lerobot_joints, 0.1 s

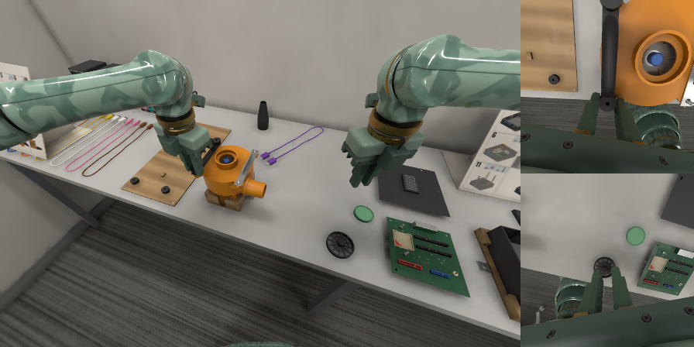R joints 121 49 -104 119 134 -104 91, 441 -210 981, 0 -2 -100, 17 -99 2, 14. L joints 103 37 -90 100 128 -112 70, 510 162 946, 0 1 -100, -49 -87 -1, 22. Torso joints 258. Base. Head 0 48. Camera 179 0 1291, 67 0 -74, 0 -100 0
{"right_j1.pos": 121.4, "right_j2.pos": 49.2, "right_j3.pos": -104.2, "right_j4.pos": 118.8, "right_j5.pos": 134.2, "right_j6.pos": -104.2, "right_j7.pos": 90.6, "right_grip.pos": 13, "left_j1.pos": 103.5, "left_j2.pos": 36.8, "left_j3.pos": -89.9, "left_j4.pos": 100.4, "left_j5.pos": 128.4, "left_j6.pos": -111.8, "left_j7.pos": 70.4, "left_grip.pos": 20, "t1.pos": 258.5, "forward.pos": 0.0, "left.pos": 0.0, "turn_left.pos": 0.0, "pan.pos": 0.0, "tilt.pos": 47.9}

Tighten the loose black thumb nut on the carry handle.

{"right_j1.pos": 121.4, "right_j2.pos": 49.3, "right_j3.pos": -104.2, "right_j4.pos": 118.8, "right_j5.pos": 134.1, "right_j6.pos": -104.2, "right_j7.pos": 90.6, "right_grip.pos": 13, "left_j1.pos": 100.0, "left_j2.pos": 36.9, "left_j3.pos": -85.4, "left_j4.pos": 100.7, "left_j5.pos": 128.2, "left_j6.pos": -115.2, "left_j7.pos": 48.3, "left_grip.pos": 13, "t1.pos": 258.5, "forward.pos": 0.0, "left.pos": 0.0, "turn_left.pos": 0.0, "pan.pos": -0.1, "tilt.pos": 47.9}
